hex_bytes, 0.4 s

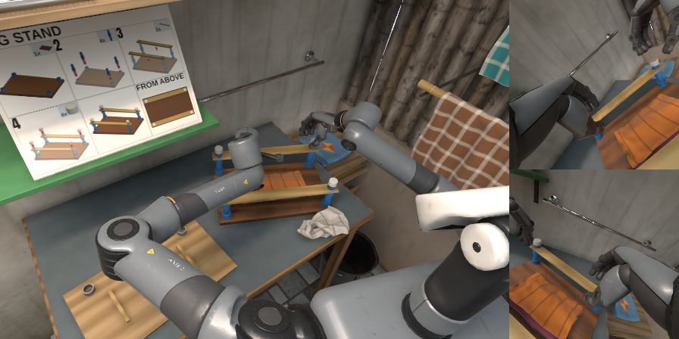R 219 687 829, -30 95 6, -38 -18 91, 36, tips 17 21 124, 26 73 125, 6 73 125, -15 73 121. L 35 702 763, 4 95 31, 2 31 -95, 30, tips 17 -24 123, 26 -70 125, 6 -70 125, -15 -71 121. Base. Camera 1730, 5 71 70, 100 -7 0

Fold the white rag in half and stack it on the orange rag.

8E87B5725933A8D6ACA028008008008008008008008008008008008008DD9376E98838C48FFB00800800800800800800800800800800800800800800800
